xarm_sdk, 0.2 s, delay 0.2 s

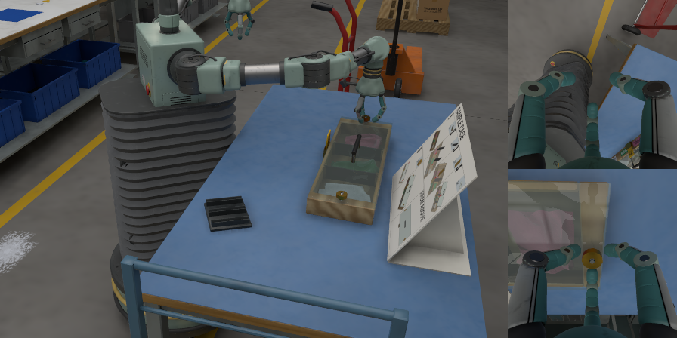R 636 -282 75, 0 -1 -100, 92 40 0, 39, tips 0 -27 146, 24 14 147, -24 13 147. L 377 320 229, 0 0 -100, 97 24 0, 55, tips 0 36 146, 31 -17 147, -31 -17 146. Base. Camera -334 -1748 831, 31 81 -49, 94 -35 1
right.set_servo_cartesian([635.7, -281.7, 75.0, -179.8, 0.3, 113.4])
right.set_gripper_position(231)
right.move_thumb(0.0, -27.0, 146.0)
right.move_index(23.7, 14.0, 146.9)
right.move_middle(-24.0, 13.4, 146.8)
left.set_servo_cartesian([377.2, 319.8, 229.3, -179.8, -0.1, 103.8])
left.set_gripper_position(328)
left.move_thumb(0.0, 35.6, 146.4)
left.move_index(30.5, -17.5, 146.8)
left.move_middle(-30.9, -17.3, 146.4)
base.move(0.0, 0.0, 0.0)

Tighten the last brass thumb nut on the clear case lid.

right.set_servo_cartesian([636.0, -281.5, 74.6, -179.7, 0.2, 169.6])
right.set_gripper_position(228)
right.move_thumb(0.0, -26.3, 146.0)
right.move_index(23.6, 14.1, 147.0)
right.move_middle(-24.1, 13.3, 146.9)
left.set_servo_cartesian([377.3, 320.0, 229.2, -179.8, 0.0, 103.8])
left.move_thumb(0.0, 35.3, 146.1)
left.move_index(31.2, -18.0, 146.0)
left.move_middle(-31.0, -17.3, 146.3)
base.move(0.0, 0.2, 0.0)
